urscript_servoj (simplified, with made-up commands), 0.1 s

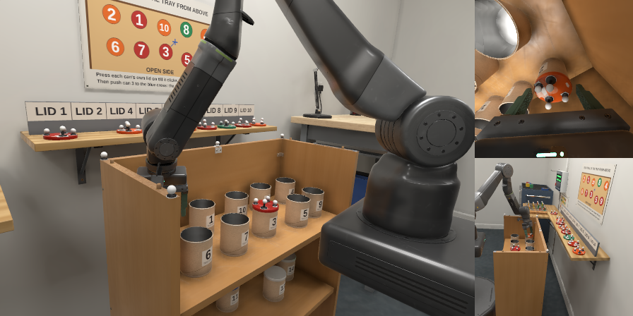R joints -39 56 93 -30 30 97, 533 236 95, 21 -14 -97, 55 84 0, 88. Torso joints 385. Base. Camera -37 589 390, 66 -72 -22, -73 -68 4
servoj([-0.6756, 0.9726, 1.6252, -0.5172, 0.5212, 1.7010])
rq_move(50)
set_torso([0.385])
set_base([0.000, 0.000, 0.0000])

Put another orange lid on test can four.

servoj([-0.6766, 0.9208, 1.6246, -0.4771, 0.5668, 1.6542])
